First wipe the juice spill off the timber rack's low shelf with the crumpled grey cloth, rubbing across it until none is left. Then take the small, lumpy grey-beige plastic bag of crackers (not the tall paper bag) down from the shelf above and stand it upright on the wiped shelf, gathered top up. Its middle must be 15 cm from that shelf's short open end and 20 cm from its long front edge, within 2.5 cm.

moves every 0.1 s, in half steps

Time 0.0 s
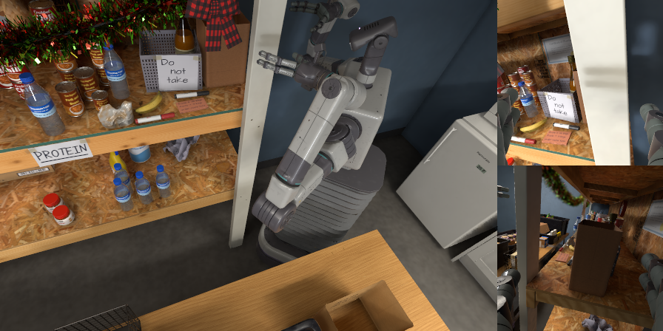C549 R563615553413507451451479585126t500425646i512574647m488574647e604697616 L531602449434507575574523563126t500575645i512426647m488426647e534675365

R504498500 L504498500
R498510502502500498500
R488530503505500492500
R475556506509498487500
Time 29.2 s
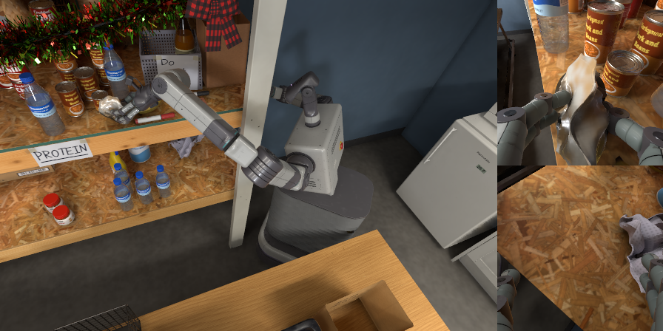C549 R495768544458583463412474540126t500425646i512574647m488574647e581759625 L405661446416554499498500600035t500527646i512482647m488468646e526665397

hold
hold
hold
hold
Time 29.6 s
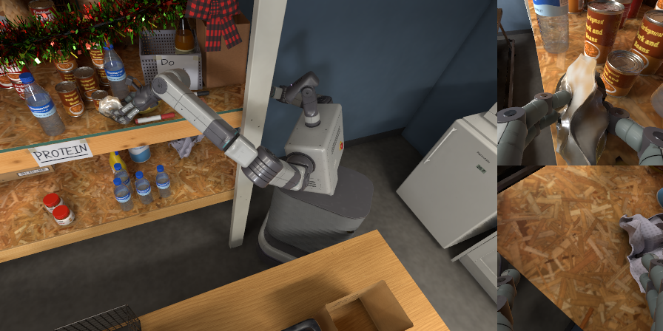C549 R495768544458583463412474540126t500425646i512574647m488574647e581759625 L405661446416554499498500600035t500527646i512482647m488468646e526665397

hold
hold
hold
hold
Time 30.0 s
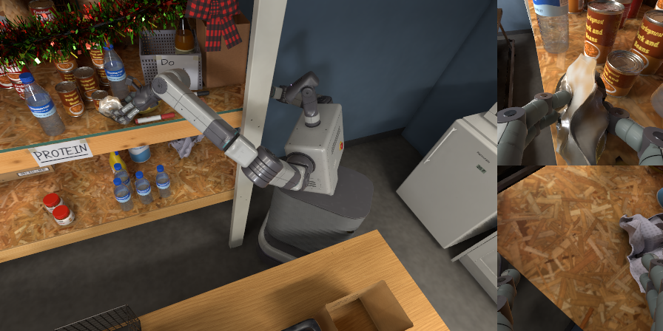C549 R495768544458583463412474540126t500425646i512574647m488574647e581759625 L405661446416554499498500600035t500527646i512482647m488468646e526665397

hold
hold
hold
hold
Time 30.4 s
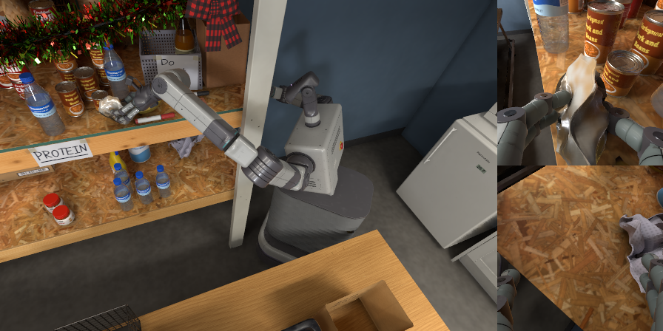C549 R495768544458583463412474540126t500425646i512574647m488574647e581759625 L405661446416554499498500600035t500527646i512482647m488468646e526665397

hold
hold
hold
hold
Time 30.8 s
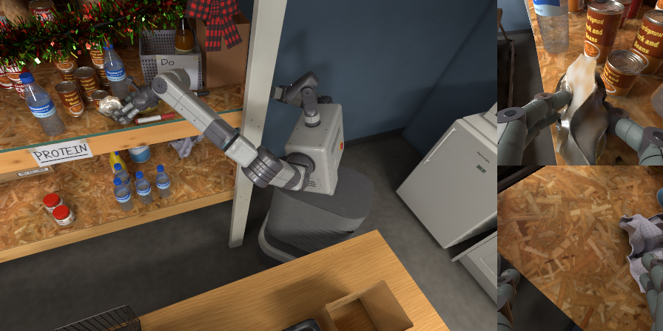C549 R495768544458583463412474540126t500425646i512574647m488574647e581759625 L405661446416554499498500600035t500527646i512482647m488468646e526665397

hold
hold
hold
hold
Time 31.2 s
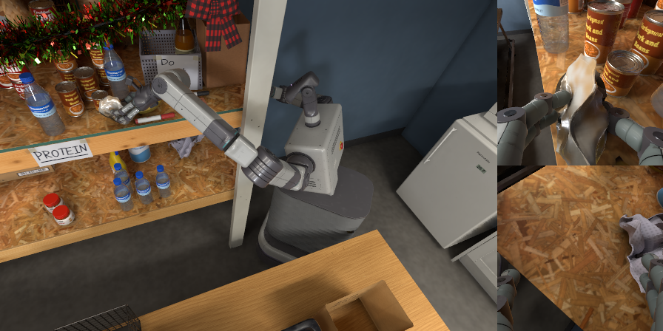C549 R495768544458583463412474540126t500425646i512574647m488574647e581759625 L405661446416554499498500600035t500527646i512482647m488468646e526665397

hold
hold
hold
hold
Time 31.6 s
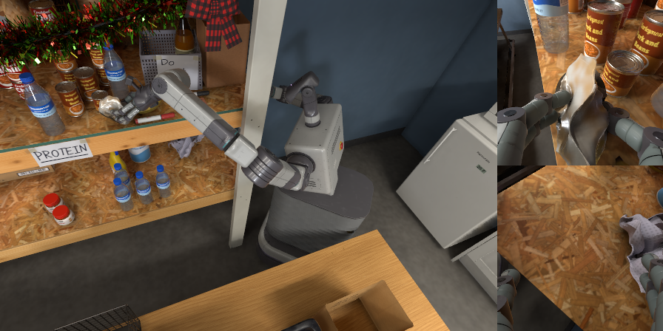C549 R495768544458583463412474540126t500425646i512574647m488574647e581759625 L405661446416554499498500600035t500527646i512482647m488468646e526665397

hold
hold
hold
hold
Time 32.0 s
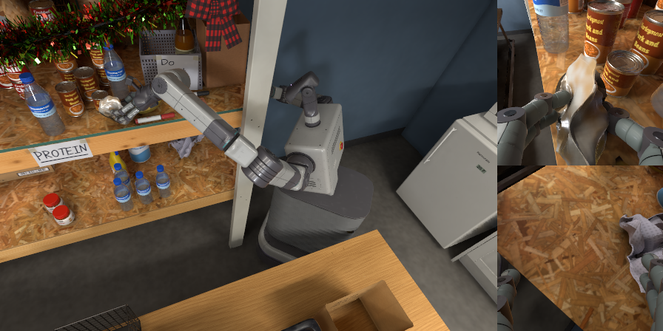C549 R495768544458583463412474540126t500425646i512574647m488574647e581759625 L405661446416554499498500600035t500527646i512482647m488468646e526665397

hold
hold
hold
hold
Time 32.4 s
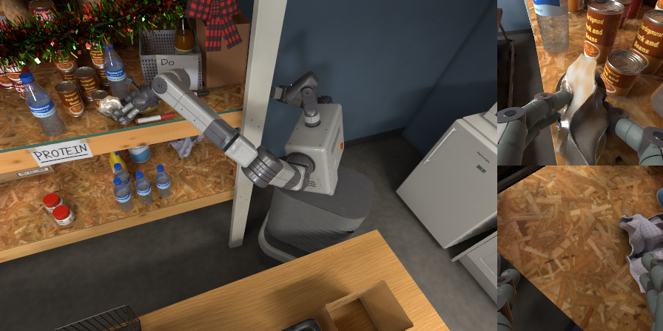C549 R495768544458583463412474540126t500425646i512574647m488574647e581759625 L405661446416554499498500600035t500527646i512482647m488468646e526665397

hold
hold
hold
hold
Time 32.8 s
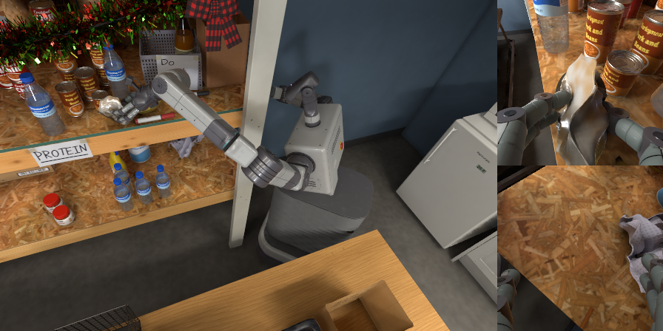C549 R495768544458583463412474540126t500425646i512574647m488574647e581759625 L405661446416554499498500600035t500527646i512482647m488468646e526665397

hold
hold
hold
hold
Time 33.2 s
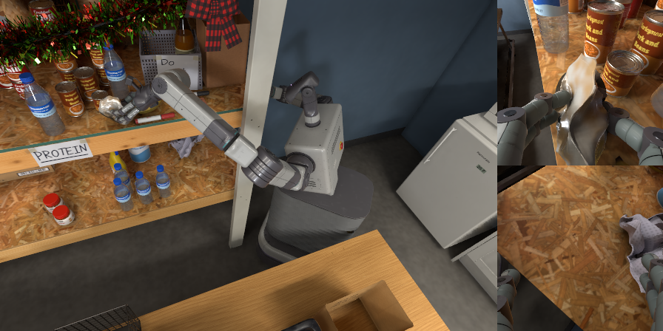C549 R495768544458583463412474540126t500425646i512574647m488574647e581759625 L405661446416554499498500600035t500527646i512482647m488468646e526665397

hold
hold
hold
hold
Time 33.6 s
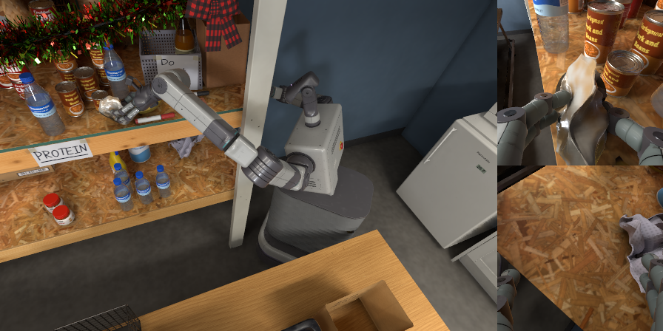C549 R495768544458583463412474540126t500425646i512574647m488574647e581759625 L405661446416554499498500600035t500527646i512482647m488468646e526665397

L498512504e484510503
L491526505
L488536505
L490530503
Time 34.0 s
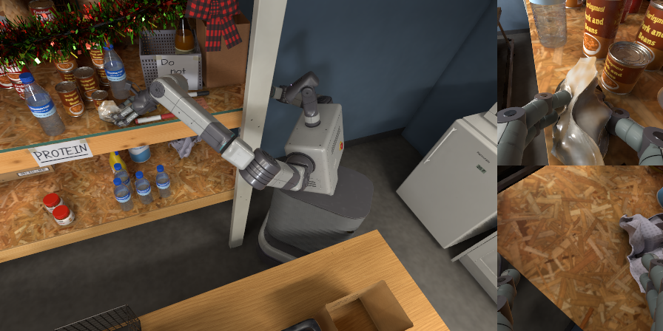C549 R495768544458583463412474540126t500425646i512574647m488574647e581759625 L402667447416554499498500600035t500527646i512482647m488468646e525667396

L496518502
hold
hold
Lt500497499i500504499m500501500
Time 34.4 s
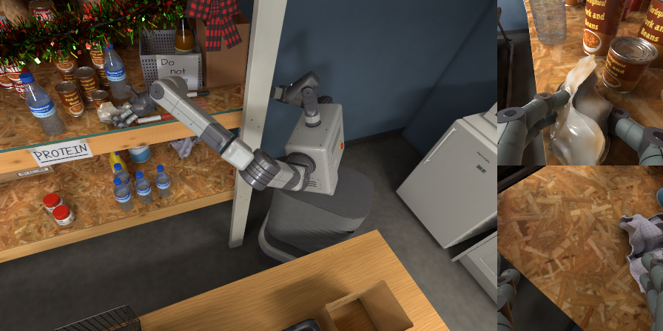C549 R495768544458583463412474540126t500425646i512574647m488574647e581759625 L402668447416553498498500600035t500527646i512481647m488468646e524667396

Lt500494498i500506498m500504500
Lt500491497i500509497m500506499
Lt500491498m500506500
hold
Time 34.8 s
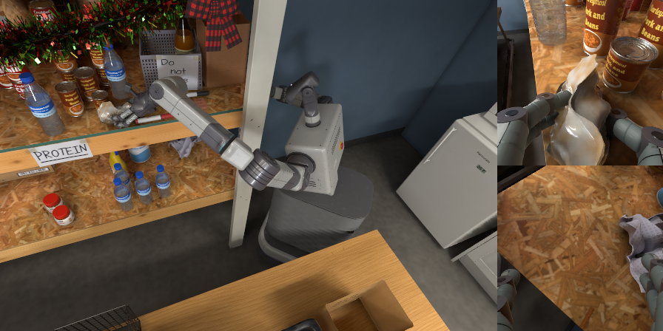C549 R495768544458583463412474540126t500425646i512574647m488574647e581759625 L402668447416554498498500600028t500522644i512484646m488470645e524667396

Li500507498m500505500
L504498502t500494499i500508498m500505500
L508486499m500505500
L512472497t500494498m500505499
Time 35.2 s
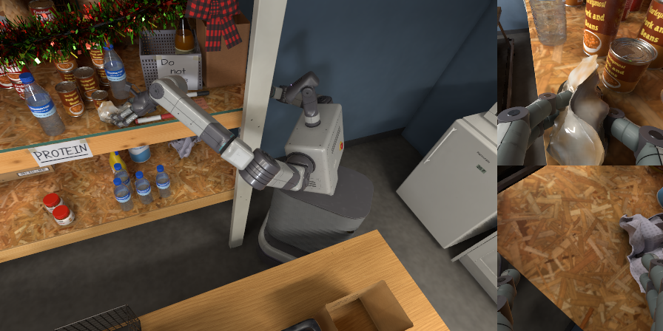C549 R495768544458583463412474540126t500425646i512574647m488574647e581759625 L402667446416554498498500600023t500520645i512486646m488473646e524667396

L516462495t500493498i500508497m500505499
L518460496t500494499i500507498
L512472497t500496499i500506498m500502500
Lt500498500i500505499
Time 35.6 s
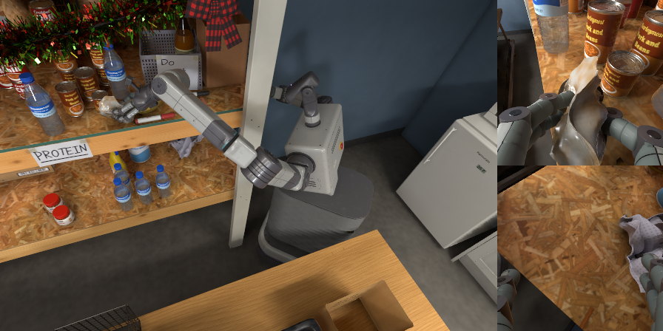C549 R495768544458583463412474540126t500425646i512574647m488574647e581759625 L404661446416554499498500600020t500519644i512487646m488475646e526666397

Lt500499500i500504499m500500501
R502498500 Lt500499500
Lt500499500i500504499
L506494501t500499500m500500499
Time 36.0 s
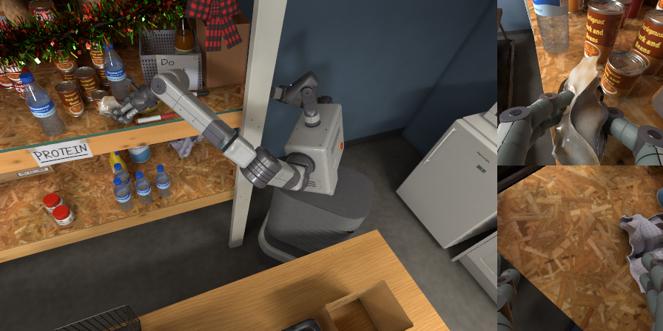C549 R495768544458583463412474540126t500425646i512574647m488574647e581759625 L404661446416554499498500600023t500521645i512486647m488474647e526666397

Li500504499m500499500
L506496501i500504499
R502498500
Lt500499499i500504499
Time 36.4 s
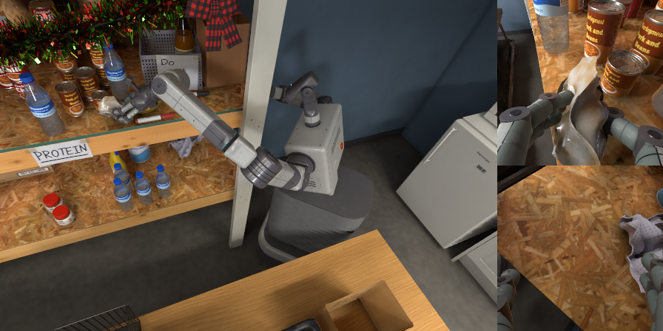C549 R495768544458583463412474540126t500425646i512574647m488574647e581759625 L404661446416554499498500600025t500521646i512486648m488473647e526666397

hold
Li500504499
Lt500498500
hold
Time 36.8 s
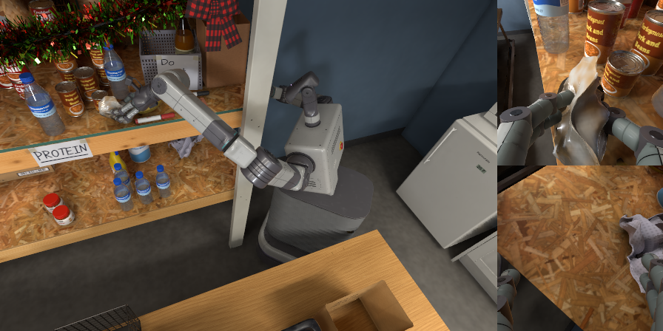C549 R495768544458583463412474540126t500425646i512574647m488574647e581759625 L404661446416554499498500600026t500522646i512486648m488473647e526666397

hold
L516498477500508500500
L531500451500518500500
L546500418500528500500
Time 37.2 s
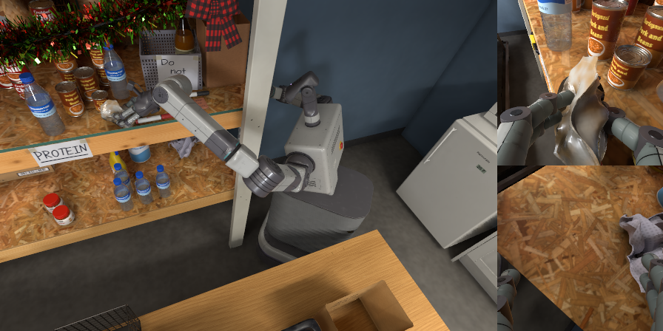C549 R495768544458583462412474540126t500425646i512574647m488574647e581759625 L407661441416554503504500600026t500523646i512486648m488473647e528669390

L553504406500536500500
L557512407500540500500
L556520415500540500500
L554530431500538500500
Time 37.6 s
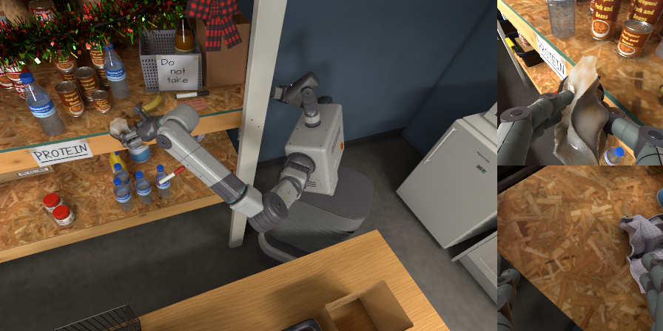C549 R495768543458583463412474540126t500425646i512574647m488574647e581759625 L419665421420553529534500594026t500523646i512486648m488473647e532688371

L555540443498538498500
L556554457498540498500
L555566473498540498500
L551582491498538498500
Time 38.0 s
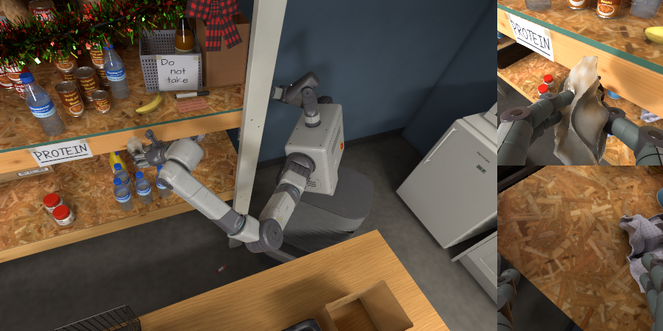C549 R495768544458583463412474540126t500425646i512574647m488574647e581759625 L430678413432554549559500581026t500523646i512486648m488473647e532711363

L550592504498538496500
L547600518498536496500
L544600526498534498500e491604509
L543598534496532498500
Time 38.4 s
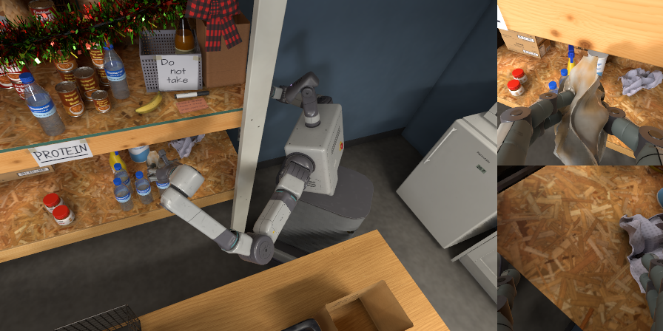C549 R495768544458583463412474540126t500425646i512574647m488574647e581759625 L439700417447555564577500563026t500523646i512486648m488473647e529736363

L543596536496532498500
L540594546498530498500
L537596554498528496500
L535590561496524498500
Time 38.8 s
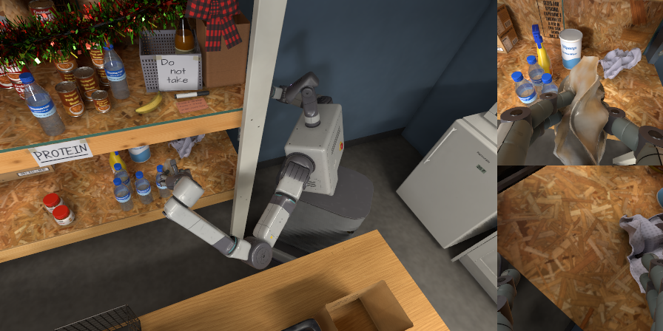C549 R495768544458583463412474540126t500425646i512574647m488574647e581759625 L447720427462557573589500546026t500523646i512486648m488473647e530754367

L532584569496522498500
L529576577498518498500
L527572583498514498500
L524566591498510498500
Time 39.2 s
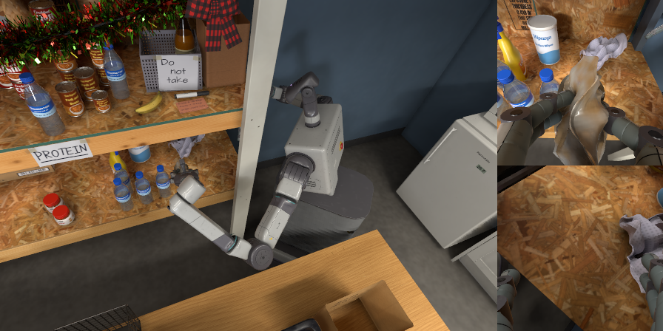C549 R495768544458583463412474540126t500425646i512574647m488574647e581759625 L452737444472559575593500535026t500523646i512486648m488473647e533764370

L520560594498508500500
L519560598498508500500
L520558596498506500500
L520558596498506500500
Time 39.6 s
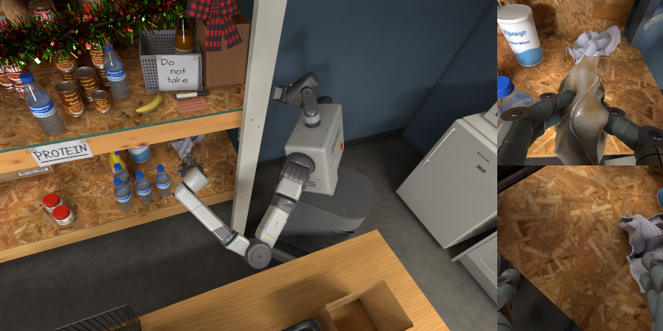C549 R495768544458583463412474540126t500425646i512574647m488574647e581759625 L456750464476561576595500531026t500523646i512486648m488473647e533767372

L520556596498506500500
L519556598498506500500
L520556596498506500500e465512531
L522558594498508500500e464524541
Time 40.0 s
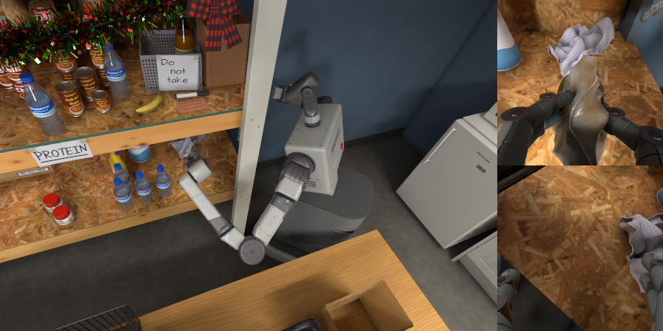C549 R495768544458583463412474540126t500425646i512574647m488574647e581759625 L459761481479562575596500527026t500523646i512486648m488473647e528767375

L526560595498512500500e463532551
L532560591496516500500e467536555
L540560588496520500500
L547560581496526500500
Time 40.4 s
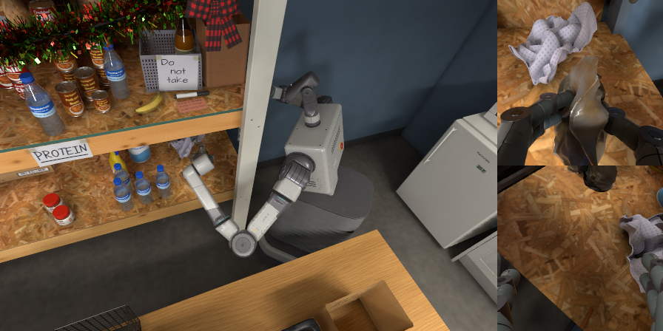C549 R495768544458583463412474540126t500425646i512574647m488574647e581759625 L467777503490564576599500514026t500523646i512486648m488473647e522774385

L553562577496530500500
L554560569496530500500
L549556557496528500500
L536550541498522500500
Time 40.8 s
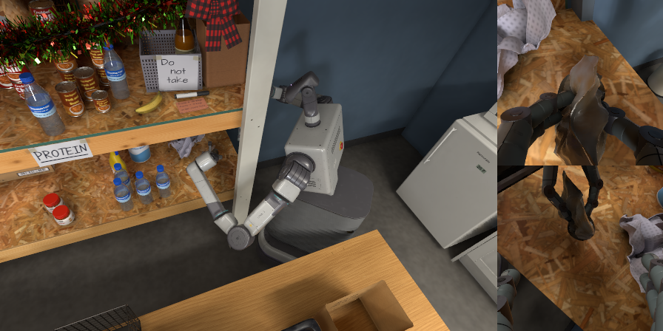C549 R495768544458583463412474540126t500425646i512574647m488574647e581759625 L477790517506567574600499493026t500523646i512486648m488473647e519781395

L520544522498512500500
L511540509
L506540505500502500500
L504536502
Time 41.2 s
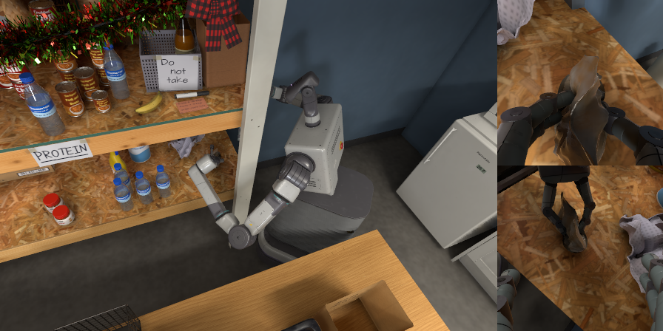C549 R495768544458583463412474540126t500425646i512574647m488574647e581759625 L479799519509567574599499489026t500523646i512486648m488473647e520784398

L502532500e511516507
L502518498
L502506498
hold
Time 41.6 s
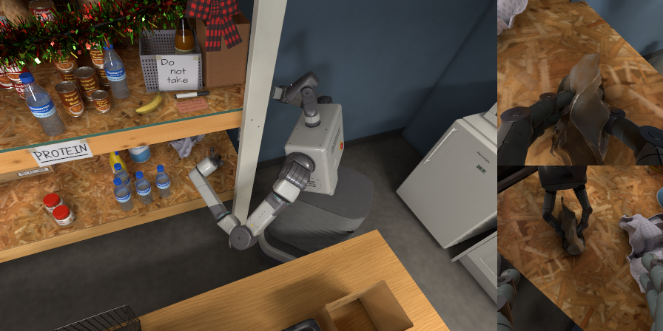C549 R495768544458583463412474540126t500425646i512574647m488574647e581759625 L479802519509567574599499489026t500523646i512486648m488472647e522786398

hold
hold
hold
hold
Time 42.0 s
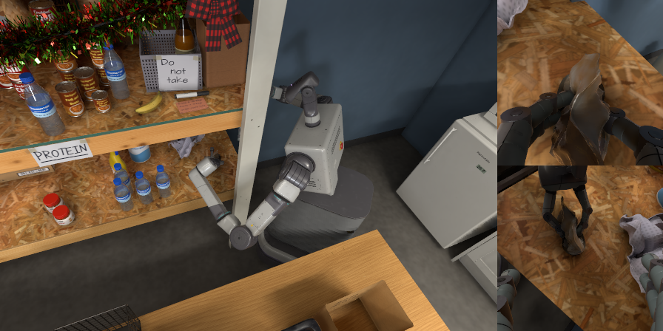C549 R495768544458583463412474540126t500425646i512574647m488574647e581759625 L479803519509567574599499489027t500523646i512486648m488472647e522786398

hold
hold
hold
hold
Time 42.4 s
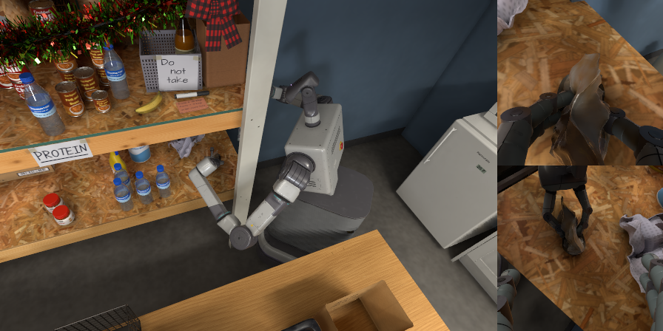C549 R495768544458583462412474540126t500425646i512574647m488574647e581759625 L479803519509567574599499489026t500523646i512486648m488472647e522786398

hold
hold
hold
hold
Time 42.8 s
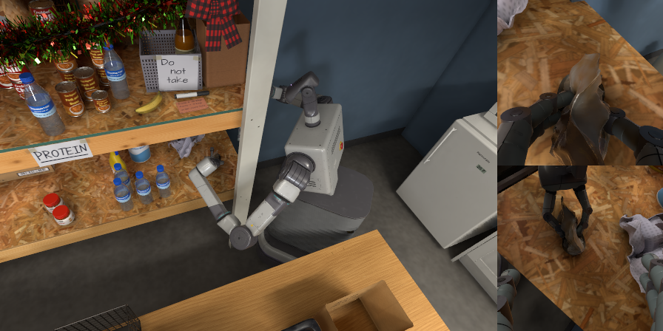C549 R495768544458583462412474540126t500425646i512574647m488574647e581759625 L479803519509567574599499489027t500523646i512486648m488472647e522786398

hold
hold
hold
hold
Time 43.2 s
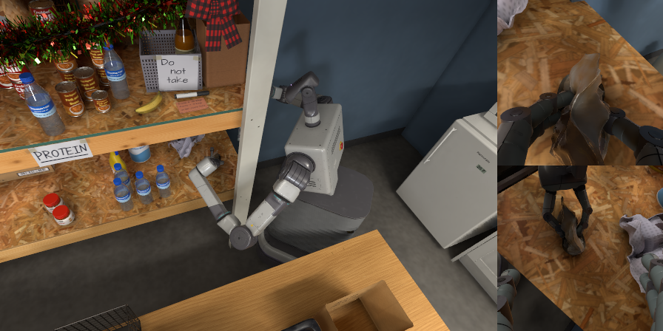C549 R495768544458583463412474540126t500425646i512574647m488574647e581759625 L479803519509567574599499489027t500523646i512486648m488472647e522786398

hold
hold
hold
hold
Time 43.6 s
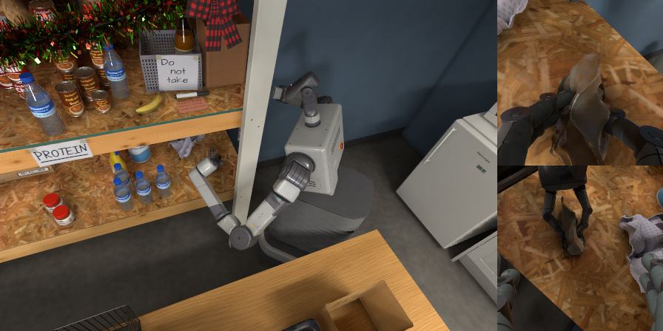C549 R495768544458583463412474540126t500425646i512574647m488574647e581759625 L479803519509567574599499489027t500523646i512486648m488472647e522786398

hold
hold
hold
hold
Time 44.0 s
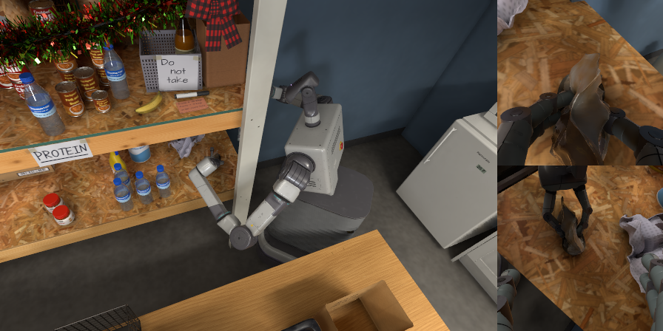C549 R495768544458583463412474540126t500425646i512574647m488574647e581759625 L479803519509567574599499489027t500523646i512486648m488472647e522786398

hold
hold
hold
hold
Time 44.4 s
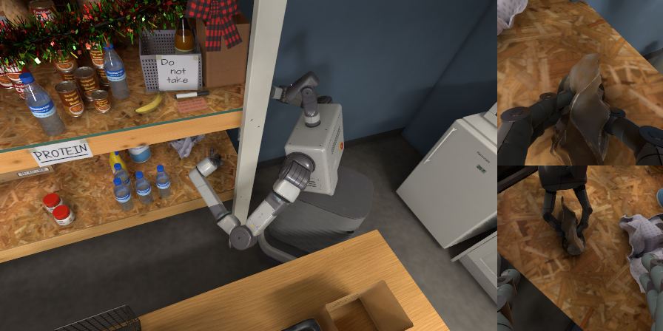C549 R495768544458583463412474540126t500425646i512574647m488574647e581759625 L479803519509567574599499489027t500523646i512486648m488472647e522786398

hold
hold
hold
hold
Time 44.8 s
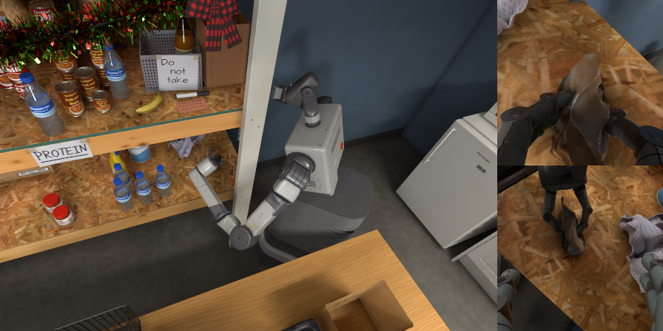C549 R495768544458583463412474540126t500425646i512574647m488574647e581759625 L479803519509567574599499489027t500523646i512486648m488472647e522786398

hold
L502496500
hold
hold
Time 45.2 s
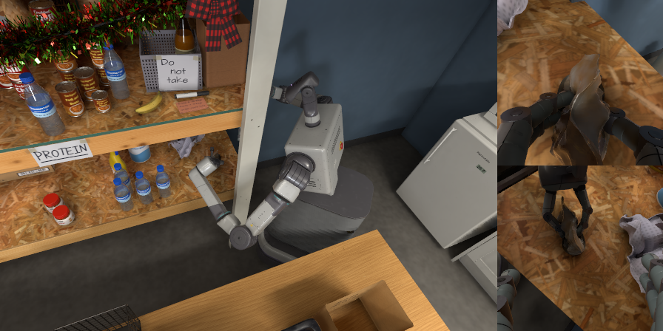C549 R495768544458583463412474540126t500425646i512574647m488574647e581759625 L479802519509567574599499489027t500523646i512486648m488472647e522786398

hold
Li500503499
Lt500504500i500495500m500496500
Lt500520501i500476501m500483501
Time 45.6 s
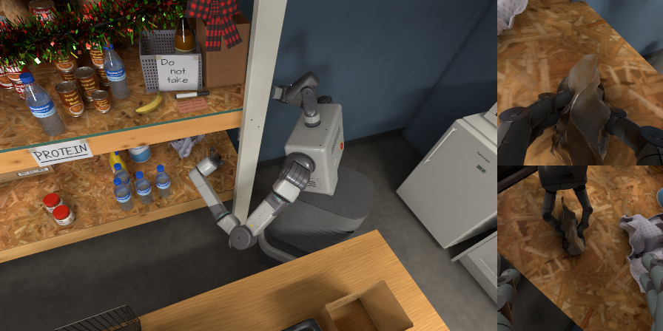C549 R495768544458583463412474540126t500425646i512574647m488574647e581759625 L479802519509567574599499489033t500526646i512482648m488470647e522786398

Lt500532500i500464500m500474501
Lt500529499m500476500
Li500477497
hold
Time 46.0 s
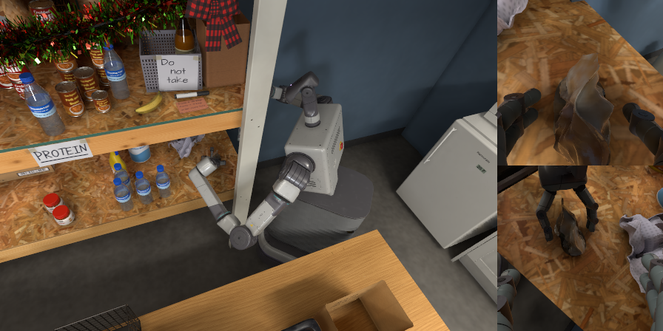C549 R495768544458583463412474540126t500425646i512574647m488574647e581759625 L479802519509567574599499489094t500557646i512447648m488445647e522786398

hold
hold
hold
L502496498
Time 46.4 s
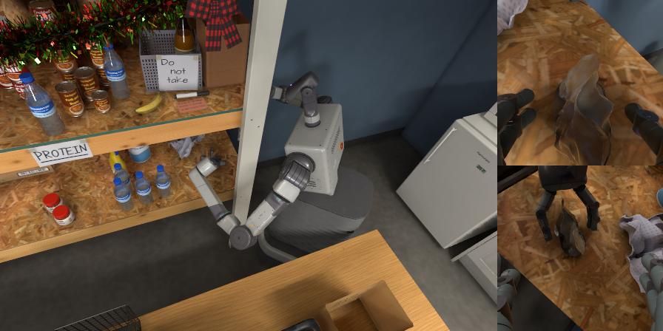C549 R495768544458583463412474540126t500425646i512574647m488574647e581759625 L479802519509567574599499489098t500558646i512443646m488444647e522786398

L501482486
L499462472
L494438453
L491420439
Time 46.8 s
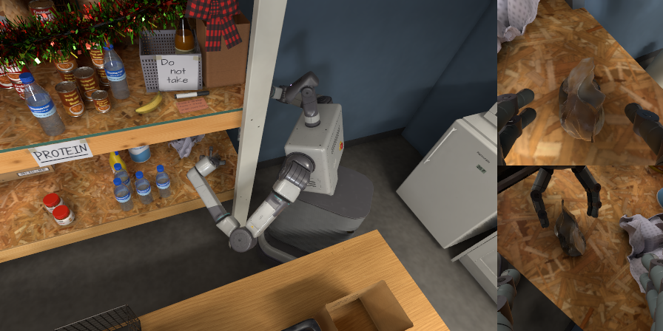C549 R495768544458583462412474540126t500425646i512574647m488574647e581759625 L478794512509567574599499489098t500558646i512443646m488443647e522782394

L490410431
L486406428
L482410430
L480414432e494466475
